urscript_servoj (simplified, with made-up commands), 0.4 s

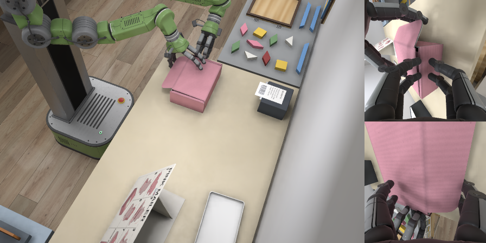R joints -32 2 65 38 15 -98 -118, 601 54 69, 46 -1 -89, -89 2 -46, 126, tips 19 -72 147, 18 75 145, -18 76 145, -18 -72 146. L joints 13 38 30 16 93 -120 -62, 636 130 71, 0 -80 -60, 1 60 -80, 14, tips 18 14 147, 18 -16 147, -18 -15 147, -18 14 146. Torso joints 661. Base. Camera 939 -876 1179, -19 50 -85, 92 39 2
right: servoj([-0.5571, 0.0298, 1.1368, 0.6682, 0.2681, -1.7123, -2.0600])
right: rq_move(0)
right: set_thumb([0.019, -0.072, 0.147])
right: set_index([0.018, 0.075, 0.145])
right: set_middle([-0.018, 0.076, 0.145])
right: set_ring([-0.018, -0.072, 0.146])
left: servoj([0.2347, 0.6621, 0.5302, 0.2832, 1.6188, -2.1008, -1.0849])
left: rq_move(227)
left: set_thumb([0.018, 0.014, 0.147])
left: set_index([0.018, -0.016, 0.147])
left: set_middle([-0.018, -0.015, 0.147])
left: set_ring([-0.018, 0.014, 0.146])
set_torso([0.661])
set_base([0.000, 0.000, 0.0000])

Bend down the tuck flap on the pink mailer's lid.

right: servoj([-0.5246, 0.1934, 1.1338, 0.5830, 0.3182, -1.7957, -2.0698])
right: rq_move(20)
right: set_thumb([0.019, -0.073, 0.147])
right: set_index([0.018, 0.069, 0.147])
right: set_middle([-0.018, 0.069, 0.148])
left: servoj([0.2297, 0.6671, 0.5036, 0.2872, 1.5873, -2.0825, -1.0982])
left: rq_move(255)
left: set_index([0.018, 0.004, 0.140])
left: set_middle([-0.018, 0.003, 0.140])
